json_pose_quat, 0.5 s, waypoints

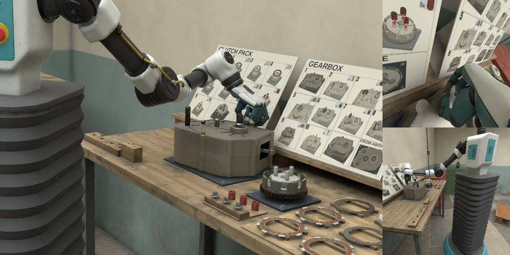R 501 -541 115, -1 0 -100, -7 -100 0, 6, tips 16 31 107, 18 60 109, 6 45 63, -10 43 56, -22 42 51. Base. Camera -1284 -744 534, 95 21 -23, 22 -97 3
{"arm": {"position": [0.501, -0.541, 0.115], "rotation": [0.000, 0.999, -0.035, -0.004], "gripper": 0.006, "thumb": [0.016, 0.031, 0.107], "index": [0.018, 0.060, 0.109], "middle": [0.006, 0.045, 0.063], "ring": [-0.010, 0.043, 0.056], "little": [-0.022, 0.042, 0.051]}, "base": [0.000, 0.000, 0.000]}

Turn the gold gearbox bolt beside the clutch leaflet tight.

{"arm": {"position": [0.501, -0.543, 0.115], "rotation": [0.000, 0.867, 0.498, -0.002], "gripper": 0.007, "thumb": [0.016, 0.032, 0.107], "index": [0.018, 0.062, 0.108], "middle": [0.006, 0.044, 0.072], "ring": [-0.010, 0.041, 0.063], "little": [-0.021, 0.040, 0.057]}}
